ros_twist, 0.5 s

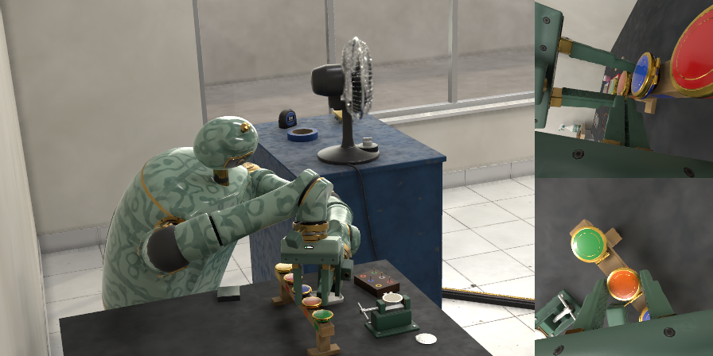R 605 -406 90, 4 -21 -98, -99 -17 0, 40. L 615 -369 83, 10 -98 -16, -11 15 -98, 1. Camera 1091 -1822 832, -35 88 -31, 93 35 -6

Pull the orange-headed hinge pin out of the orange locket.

right_twist: {linear: {x: -0.001, y: 0.000, z: 0.000}, angular: {x: 0.00, y: 0.00, z: 0.00}}
right_gripper: {position: 0.038}
left_twist: {linear: {x: 0.020, y: 0.012, z: 0.001}, angular: {x: 0.00, y: 0.00, z: 0.00}}
left_gripper: {position: 0.000}
